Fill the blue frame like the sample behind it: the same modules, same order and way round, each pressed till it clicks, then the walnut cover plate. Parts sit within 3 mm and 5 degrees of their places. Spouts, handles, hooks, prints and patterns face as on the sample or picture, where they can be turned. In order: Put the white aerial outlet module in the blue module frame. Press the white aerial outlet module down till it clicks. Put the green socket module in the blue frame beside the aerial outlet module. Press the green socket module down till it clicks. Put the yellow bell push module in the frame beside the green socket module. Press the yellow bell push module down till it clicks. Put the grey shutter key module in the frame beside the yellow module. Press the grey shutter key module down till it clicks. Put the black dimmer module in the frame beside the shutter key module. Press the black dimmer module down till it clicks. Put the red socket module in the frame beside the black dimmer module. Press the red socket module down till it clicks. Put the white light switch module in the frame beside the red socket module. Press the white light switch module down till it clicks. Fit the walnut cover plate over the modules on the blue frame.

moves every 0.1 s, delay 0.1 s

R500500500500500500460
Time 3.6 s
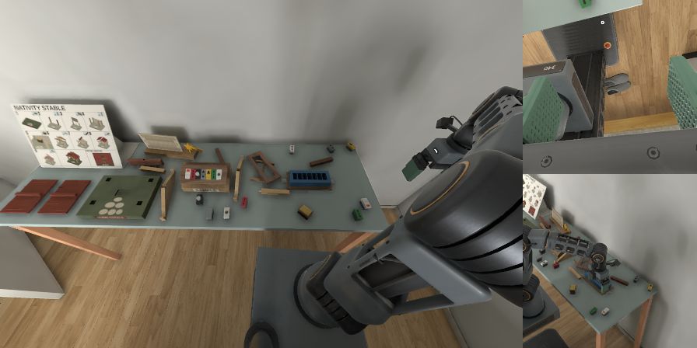C552 R610596322501600501600499493094e547536265 E504552

R498495501500500500460
R496486502500500500460
R486488505
R471498511500500500460
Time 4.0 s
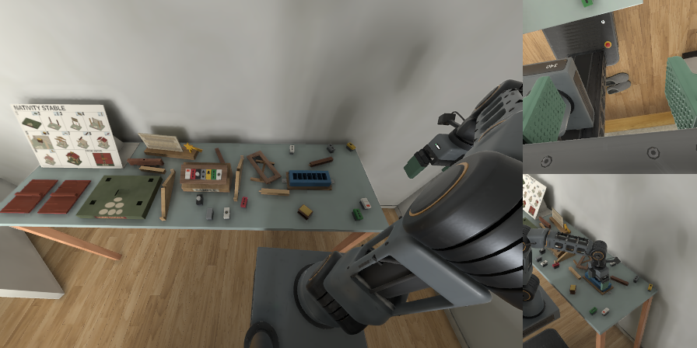C552 R607592323501600501600499493082e545536264 E504552

R460509514500501500468
R455516515500502500500
R454519514500503500500
R453520513500505500500
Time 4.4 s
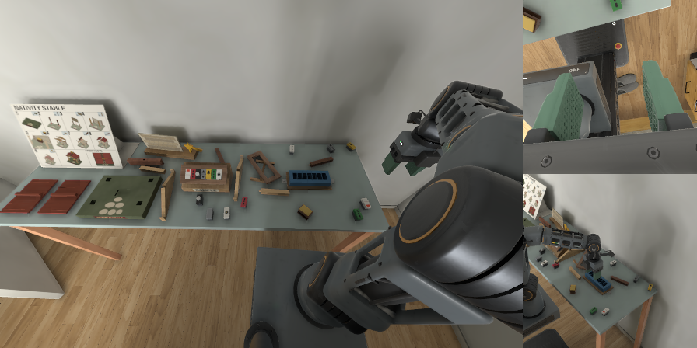C552 R588598329501600501600499491050e541536260 E504552

R452521511500508501500
R452521510500511501500
R452521510500513500500
R451521509500515500500
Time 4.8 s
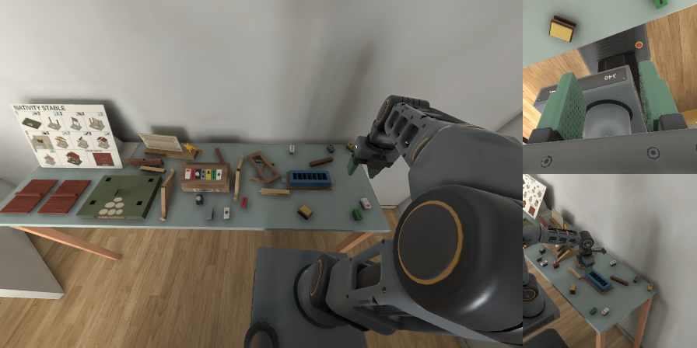C552 R569606334501600500598499478050e539536257 E504552

R451521507500517500500
R451521505500518501500
R452521504500518501500
R452521504501518500500
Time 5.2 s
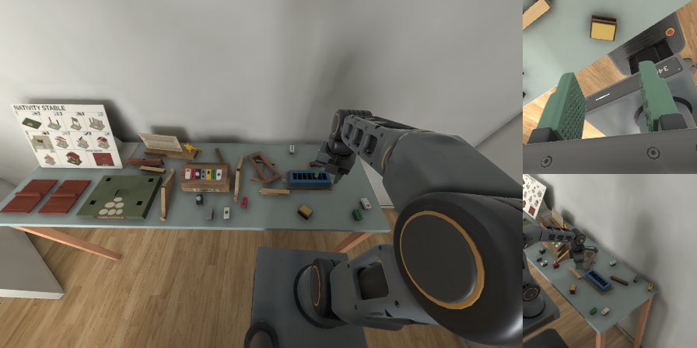C552 R548615337501600500589499454050e540536257 E504552

R451521502501518500500
R450521501500519501500
R451521500500519501500
R451521499500518501500
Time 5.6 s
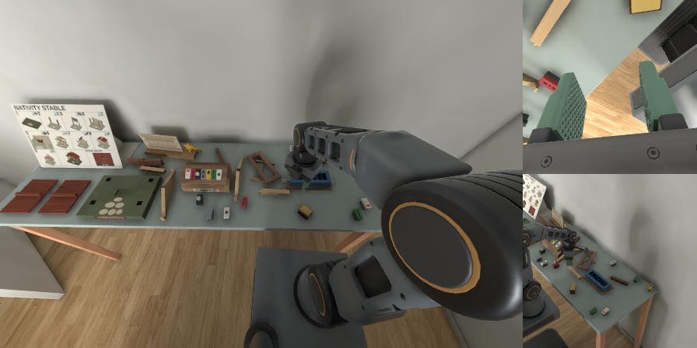C552 R526624337501600500572499431050e540536263 E504552

R451521497500518500500
R451521496501518500500
R451521495501518501500
R451521493500519501500
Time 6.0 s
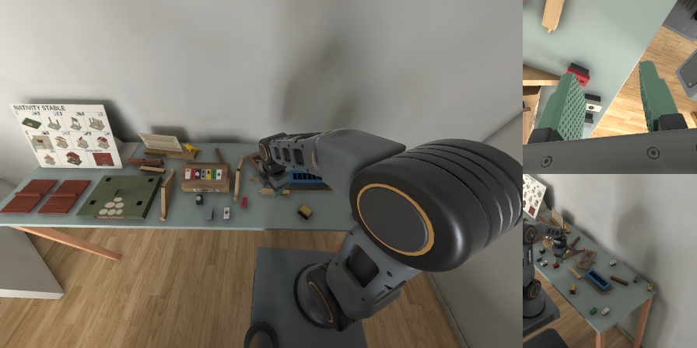C552 R504633336501600500551500414050e535537271 E504552

R452521492500518501500
R452521491501517501500
R452521490501516500500
R453521489500514500500
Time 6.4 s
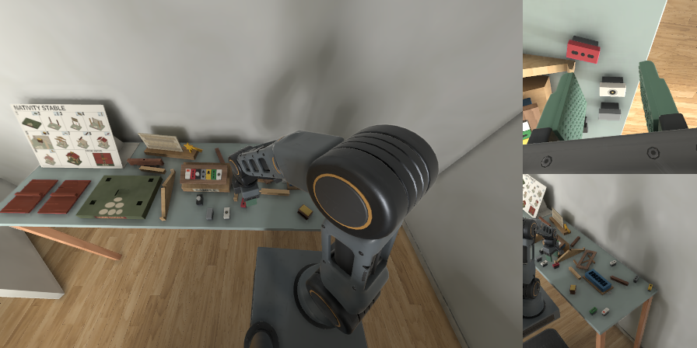C552 R480644331501600500524500403050e522541281 E504552

R458521490500511501500
R466519491500509501500
R476517493500507501500
R485515496500504501500
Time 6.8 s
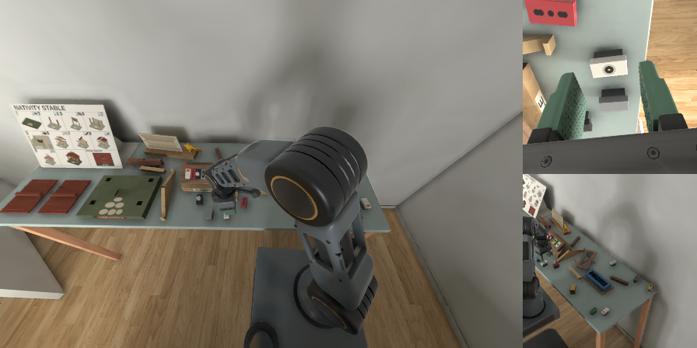C552 R465652327500600500510500401050e512546285 E504552

R493510498
R498504499
hold
hold
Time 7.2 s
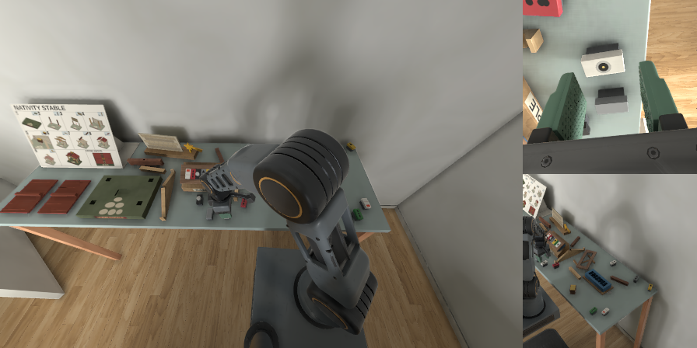C552 R463655326500600500509500400050e510547286 E504552

R500501501
R497506503500501500500
R495511506
R495517505500501500500
R498522503
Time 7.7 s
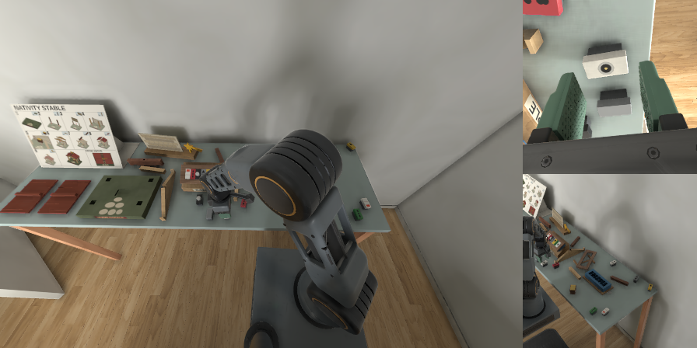C552 R462657328500600500508500400050e508549288 E504552

R499521501
R499517501
R500510500
hold
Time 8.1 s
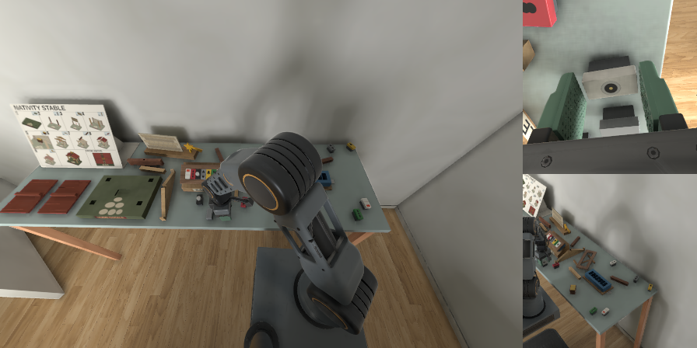C552 R461666329500600500508500400050e503553292 E504552

hold
R500499500500500500460
R500500500500500500460
R500500500500500500460
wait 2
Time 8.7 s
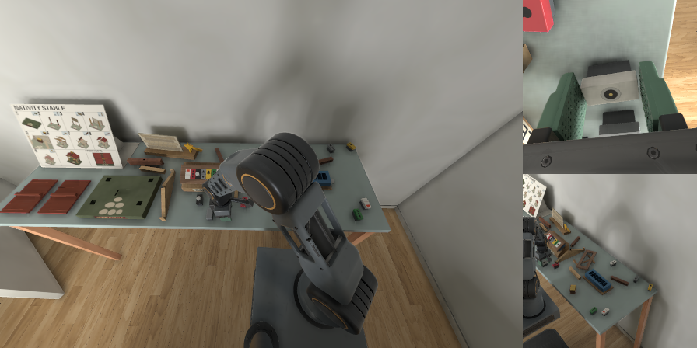C552 R461667329500600500508500400050e503553292 E504552

R500500500500500500460
R500498500500500500490
R500491500500500500490
R500482500500500500490
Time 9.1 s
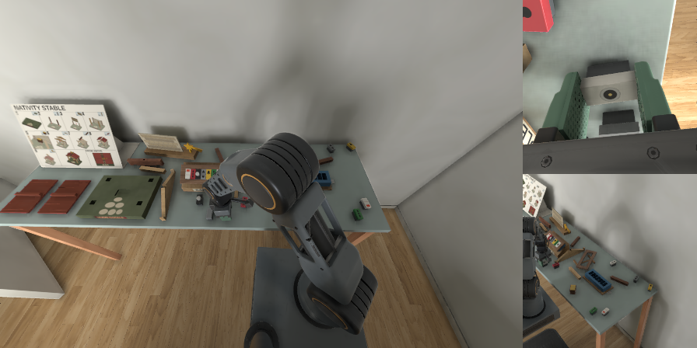C552 R461666328500600500508500400043e504553291 E504552

R501471501
R505464502
R520471508
R536482515
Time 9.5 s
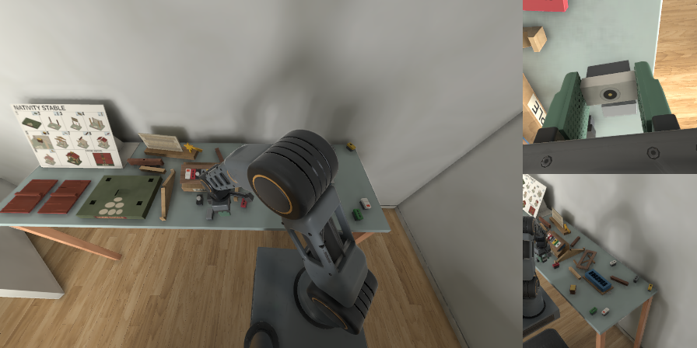C552 R462655329500600500508500400043e509548287 E504552

R546492519
R550497520500501500500
R551500520
R550500521
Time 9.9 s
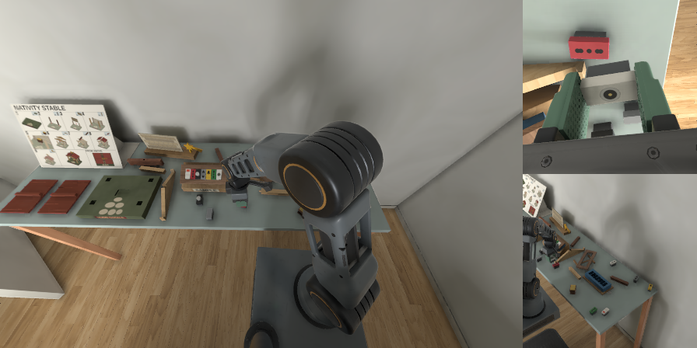C552 R483650338499600500507500400043e522543287 E504552

R550500521500501499500
R550500521
R551500521501501499500
R550500520501502500500
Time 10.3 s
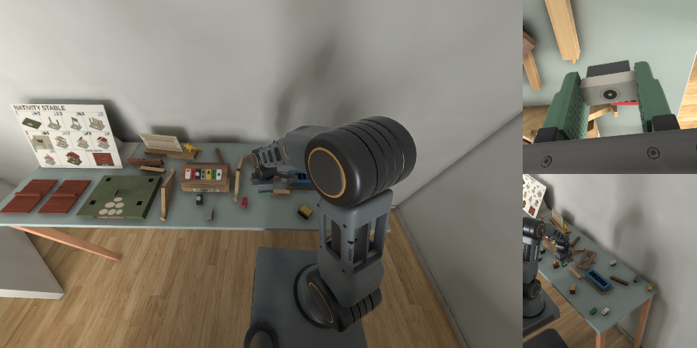C552 R506650347500600500505500400043e529543289 E504552

R550500521500502500500
R551500521500502499500
R550501521500502499500
R550501521
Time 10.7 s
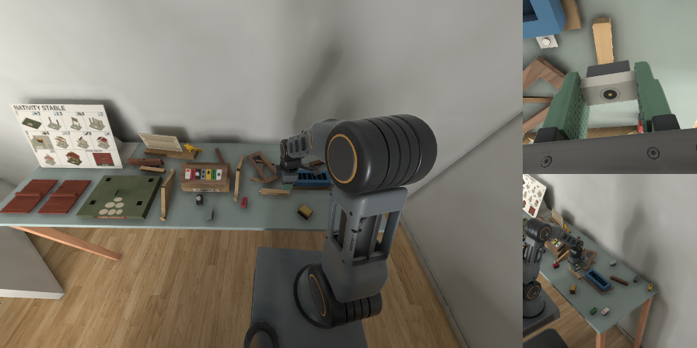C552 R525650354500600500503500400043e535543292 E504552

R551501522500501500500
R550500521
R549500521500501499500
R548501520500501499500
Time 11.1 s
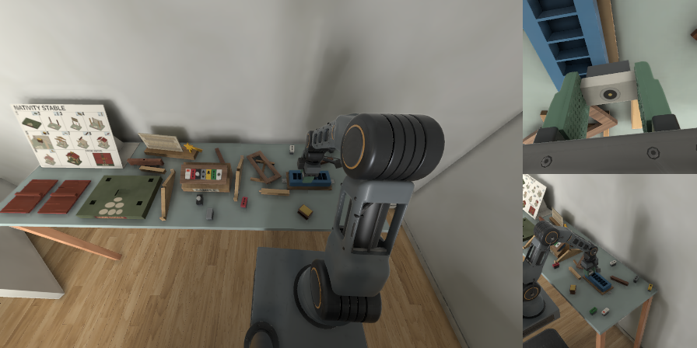C552 R547650363499600500501500400043e543546298 E504552

R542502518501501500500
R535503515
R524505511
R515507507
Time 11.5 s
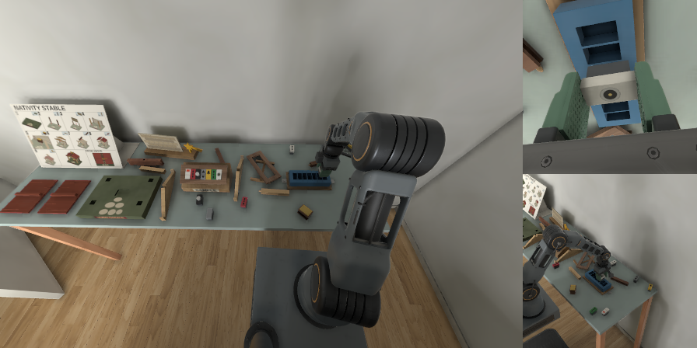C552 R567651372499600500499500400043e552552305 E504552

R507505503
hold
hold
hold
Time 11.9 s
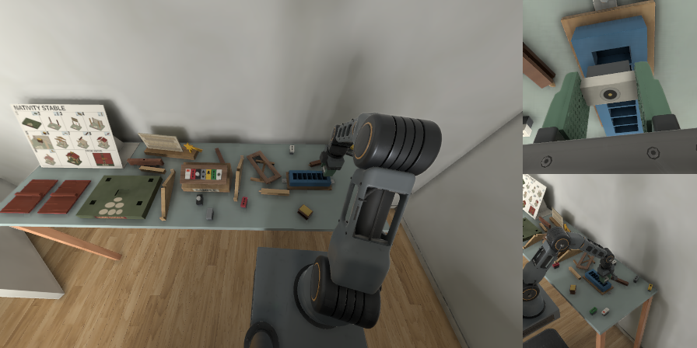C552 R570652373500600501499501400043e553553307 E504552

hold
R501507499499501500500
R503513498
R502512498500501500500
R500509499
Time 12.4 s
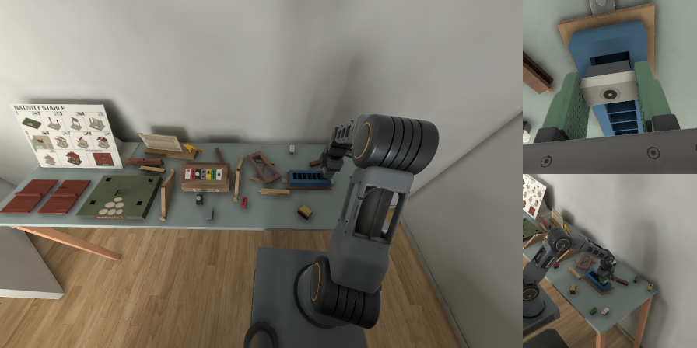C552 R571656372500600500498500400043e553554308 E504552

R500508500
R500509500
R500509500
R500510500
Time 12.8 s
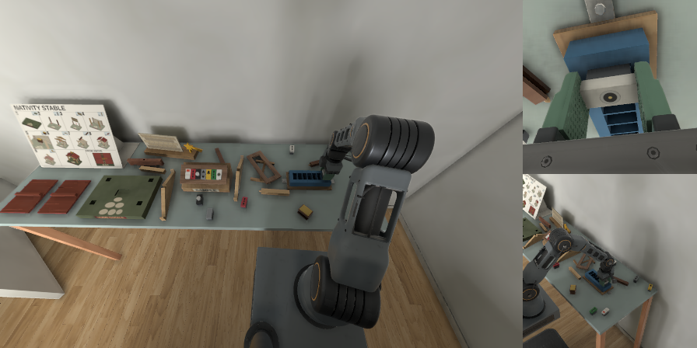C552 R571659372500600500498500400043e554555309 E504552

R500510500
R500513500
R500514500
R500513500
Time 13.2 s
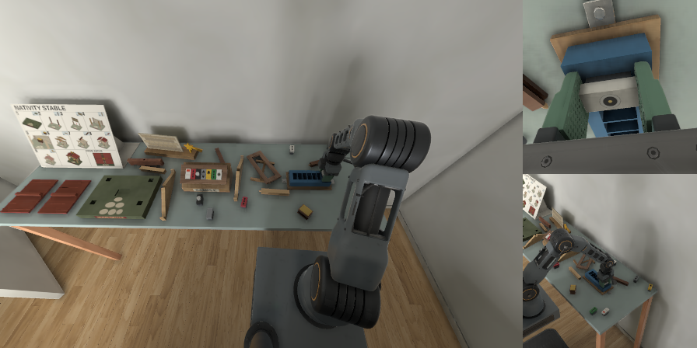C552 R571662373500600500498500400043e554557311 E504552

hold
hold
R500506500
R500501500499500500510
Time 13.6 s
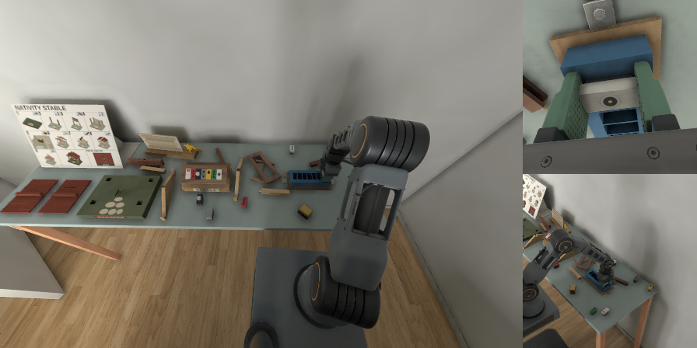C552 R571662373500600501498501400043e554557312 E504552

R500500500499500500507
hold
hold
R500498500
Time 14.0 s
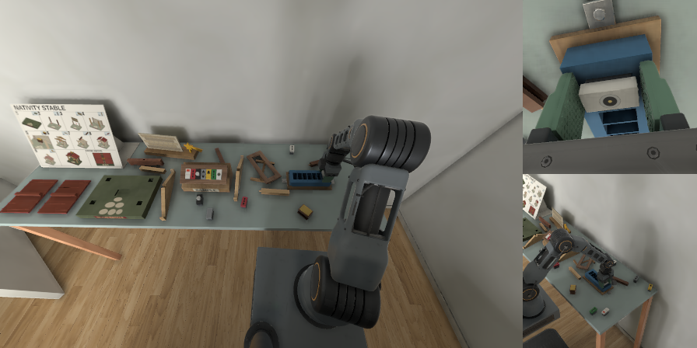C552 R571662372500600500498500400051e554557311 E504552

R500488500
R499479500
R499484500
hold
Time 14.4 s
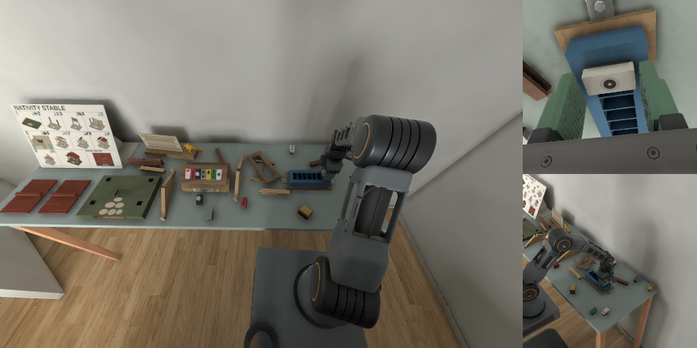C552 R570656372500600500498500400050e553555309 E504552

hold
R501500500500500500475
hold
R500500500
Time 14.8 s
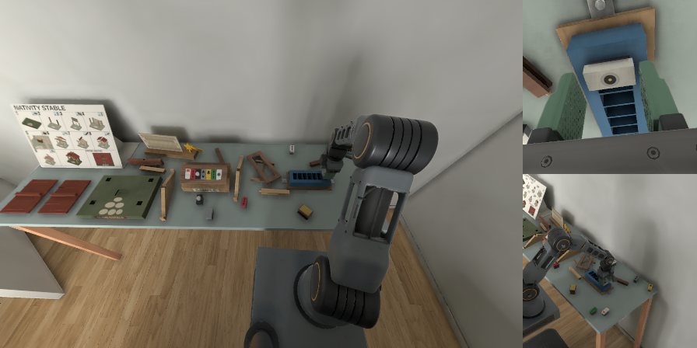C552 R571656372500600500498500400049e553554308 E504552

hold
hold
hold
R500501500
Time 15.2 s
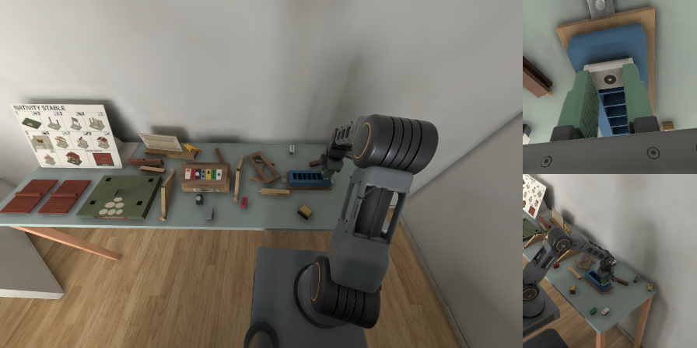C552 R571656372500600500498500400025e553554308 E504552

R500504500
R500507500
R500508500
R500507500
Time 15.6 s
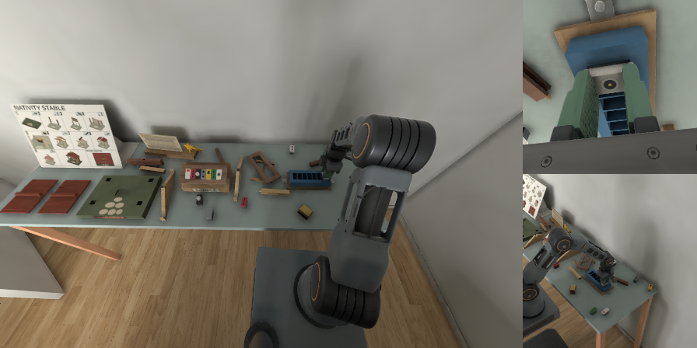C552 R571658372500600500498500400025e553555309 E504552

R500510500
R500513500
R500516500
R500519500
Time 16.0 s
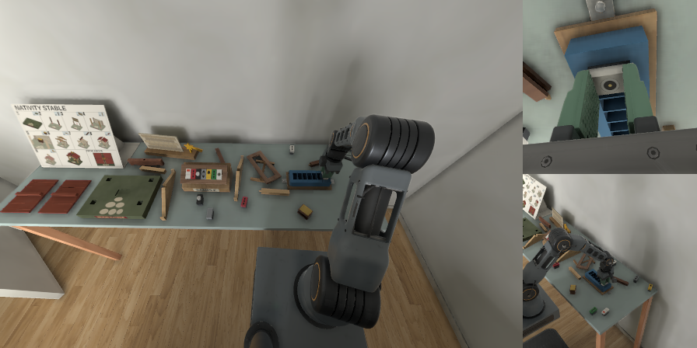C552 R571658373500600501498501400025e554555310 E504552

R500519500
hold
hold
hold
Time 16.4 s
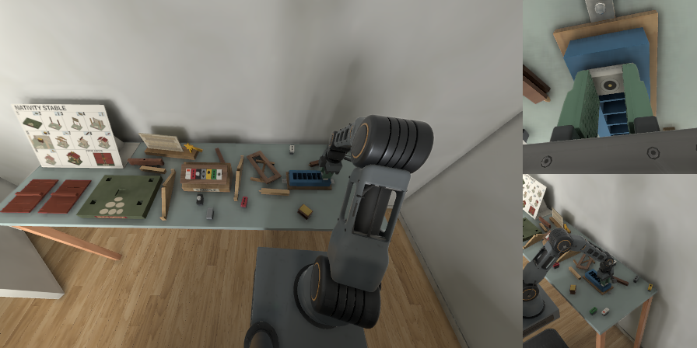C552 R571659373500600501498501400025e554556310 E504552

hold
R500506500
R501497500500500500525
R502487496500500500500
R504478491
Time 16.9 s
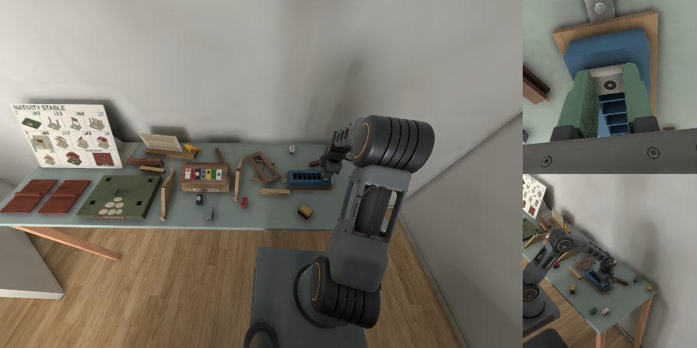C552 R571658372500600500498500400025e553555309 E504552

R511483479
R517492467500499500500
R520499460
R521503458500499500500
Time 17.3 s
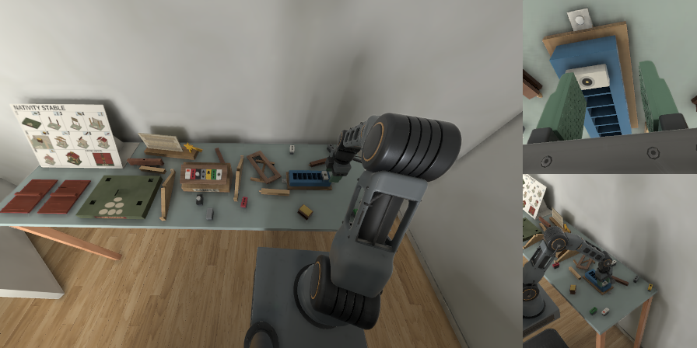C552 R575652363500600501499501400050e554549301 E504552

R522505457499498500500
R522505457499497500500
R520505459500497500500
R519505461500497500500
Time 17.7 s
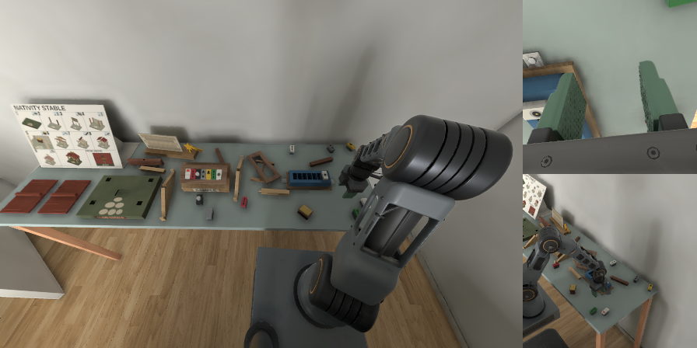C552 R586654342500600500502500400050e557544289 E504552

R516506467
R513508474499498500500
R509510483
R505510491
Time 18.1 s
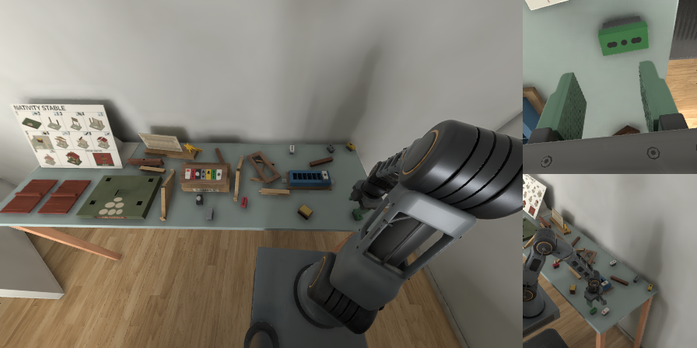C552 R592657329500600500506500400050e560543285 E504552

R502506496
hold
hold
hold
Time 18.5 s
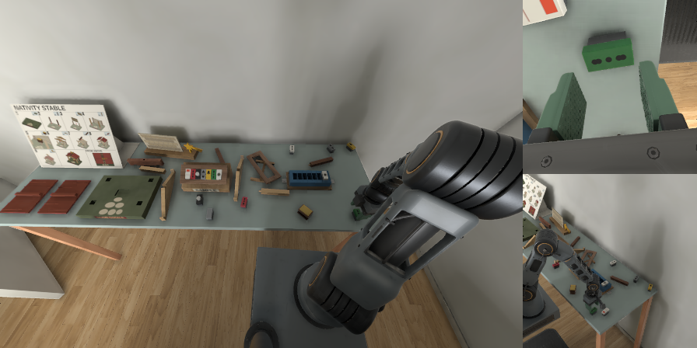C552 R593659327500600500506500400050e561543286 E504552

R501508500
R502516500
R501519500500499500500
R500516500
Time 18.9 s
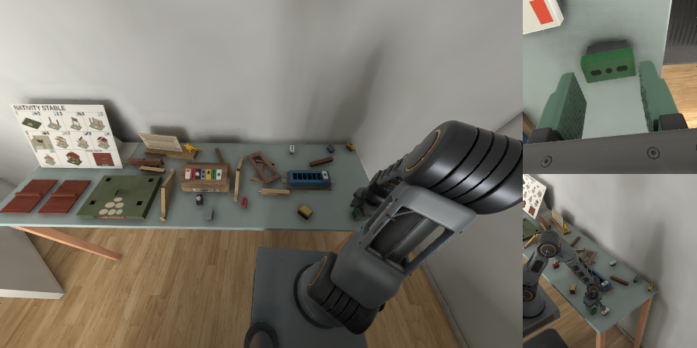C552 R594664327500600500506500400050e563545288 E504552

R500510500
R500503500
hold
R500500500500500500460
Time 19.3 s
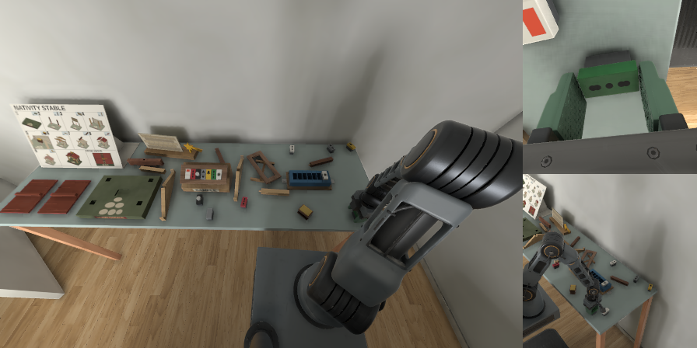C552 R594667327500600500507500400050e565547291 E504552

R500500500500500500460
R500500500500500500460
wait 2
R500500500500500500460
R500499500500500500490
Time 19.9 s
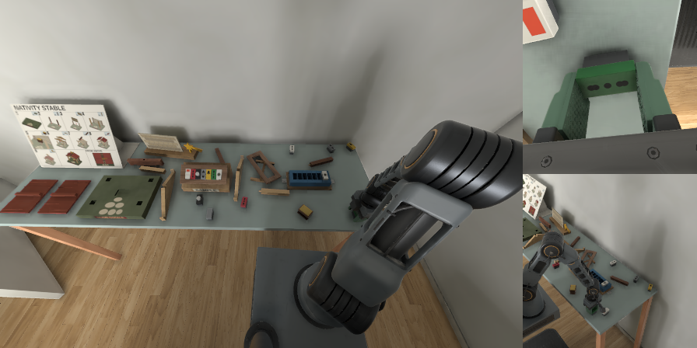C552 R594667327500600500507500400043e565547291 E504552

R500492500500500500490
R500483501500500500490
R497473504
R493468509
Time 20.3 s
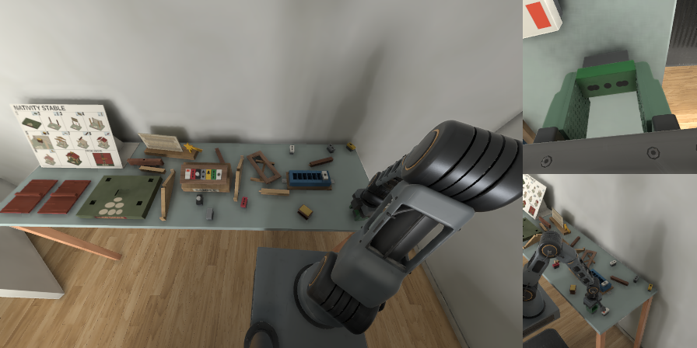C552 R593662327500600500507500400043e561544287 E504552

R486470521500501500500
R478475533
R473483539500501500500
R471491541
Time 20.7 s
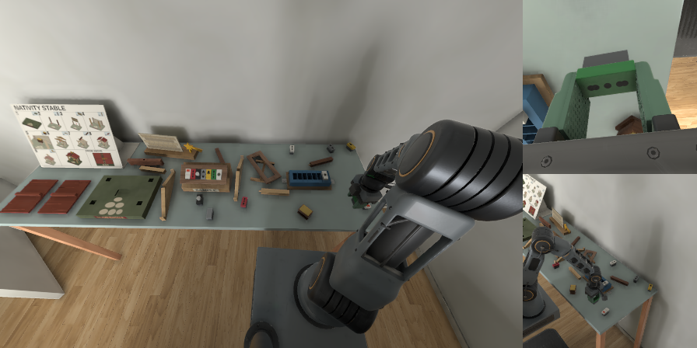C552 R587651336500600500506500400043e556542285 E504552

R471495543500502501500
R471497544500503501500
R471499543501503500500
R472501540501503500500
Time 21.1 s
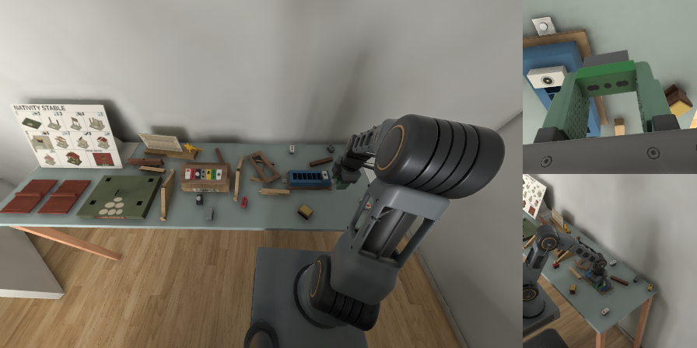C552 R573647357500600500502500400043e551546295 E504552

R476504535
R481509528500502500500
R488512518
R494512509
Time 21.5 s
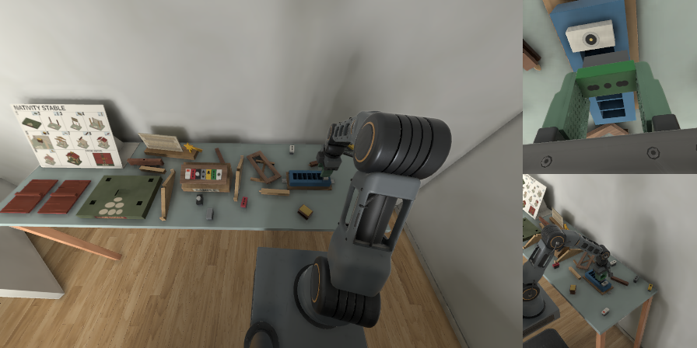C552 R563650371500600500499500400043e549551305 E504552

R498507503
hold
hold
R501508499
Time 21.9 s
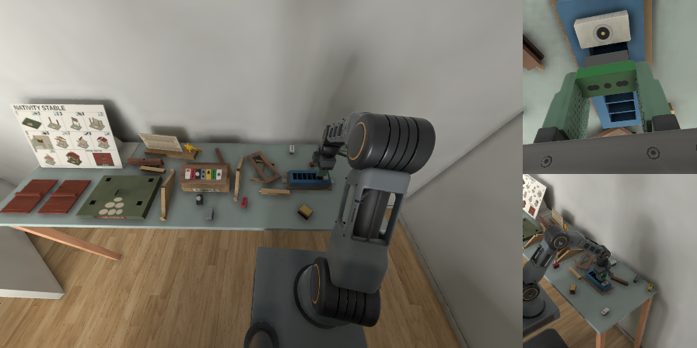C552 R562652373500600500499500400043e549552306 E504552

R502514499500501500500
R501513500
R500509500
R500508500
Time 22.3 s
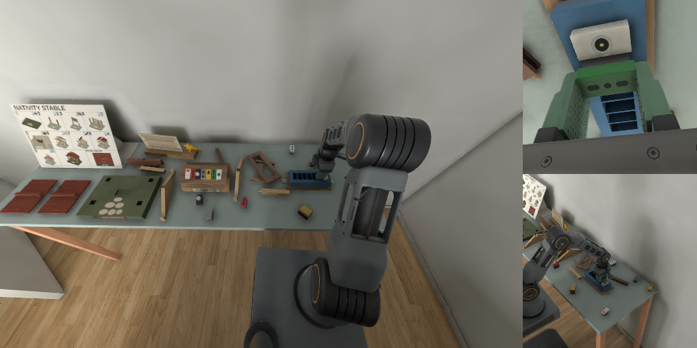C552 R562657372500600500498500400043e550554308 E504552

R500509500
R501509500
R501510500
hold
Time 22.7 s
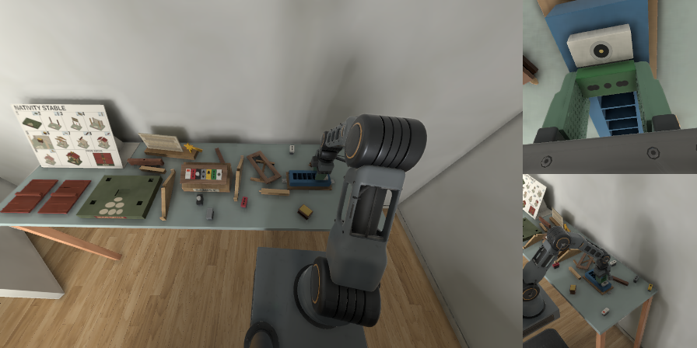C552 R563659373500600500498500400043e550555310 E504552

R501506500
hold
hold
R500502500
R500500500500500500510
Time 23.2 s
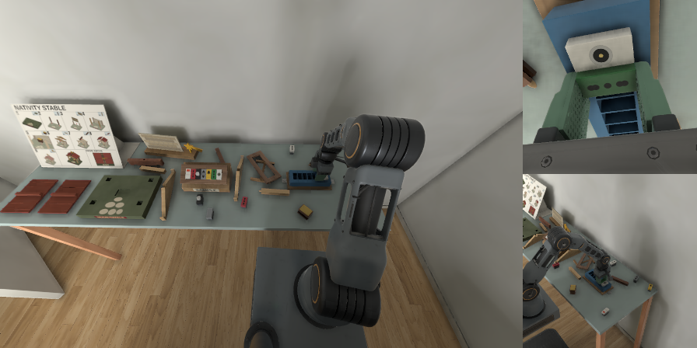C552 R562660373500600500498500400043e550555310 E504552

R500500500500500500507
hold
hold
R500498500
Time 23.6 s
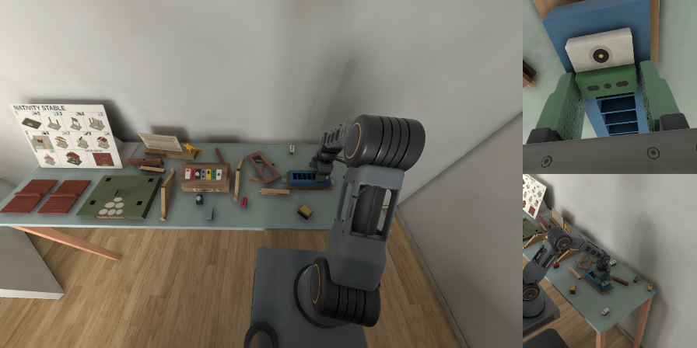C552 R562660372500600500498500400053e550555310 E504552

R500491500
R500484500
R500488500
hold
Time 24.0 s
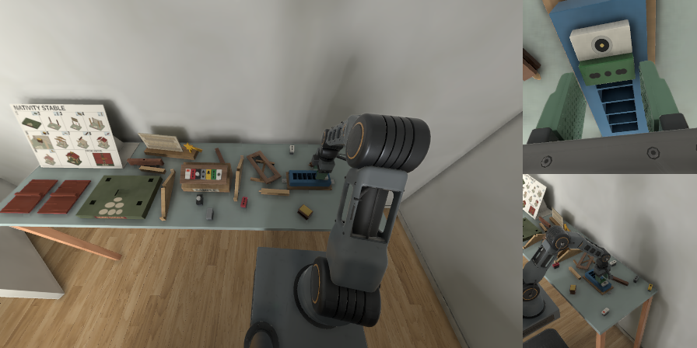C552 R562656372500600500498500400050e550553308 E504552

hold
R500500500500500500475
hold
hold
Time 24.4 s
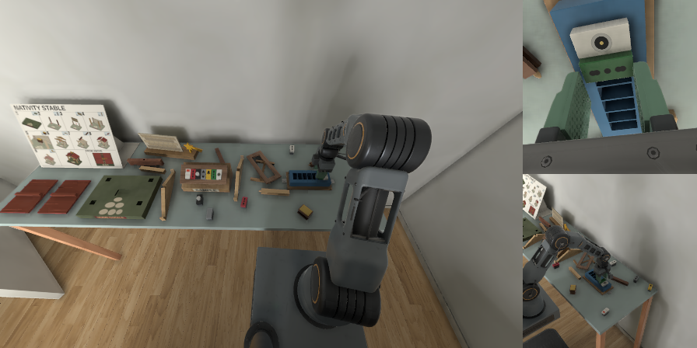C552 R562656372500600500498500400032e550553307 E504552

hold
hold
R501503500
R501507500
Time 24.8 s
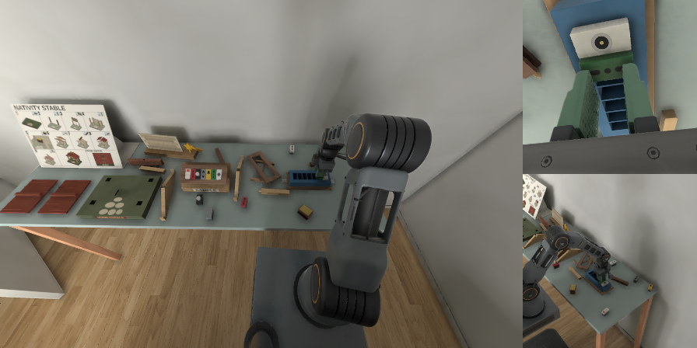C552 R562656372500600500498500400025e550553308 E504552

R500508500
R499508500
R499510500
R499513500
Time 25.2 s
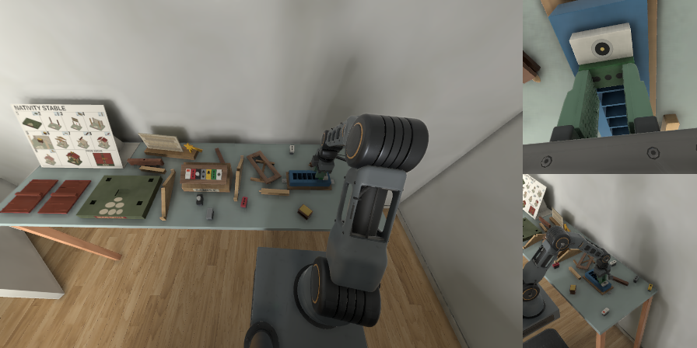C552 R563658373501600501498501400025e550554309 E504552

R499516500
R500519500
hold
hold
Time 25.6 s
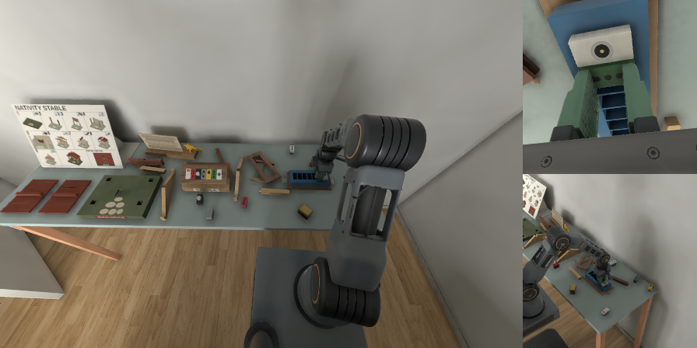C552 R563659373501600501498501400025e550555310 E504552

R499515500
hold
R499513500
R499506500
R500497500499500501525
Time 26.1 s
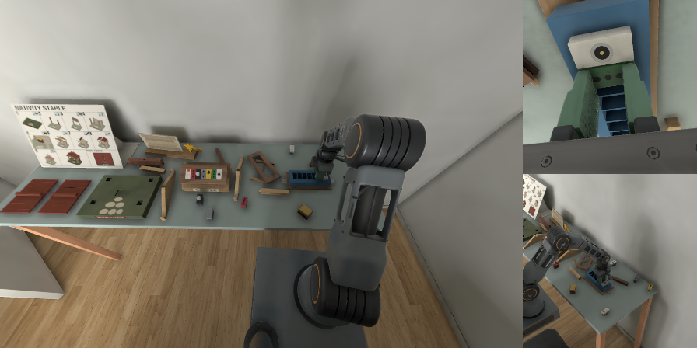C552 R563659373501600501498501400025e550554310 E504552

R500487500
R500479500
R500485499
R500495500
